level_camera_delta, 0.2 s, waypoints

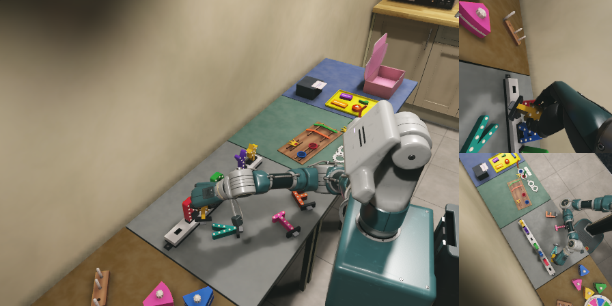R -122 905 807, -14 87 46, -99 -10 -12, 16, tips 15 24 124, 15 66 125, 7 45 63, -10 42 56, -22 42 51. Base. Camera 1045, -2 64 77, 100 4 0

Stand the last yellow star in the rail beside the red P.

R484504497511483499485t500511497i501490497m500500500r500500500l501499500
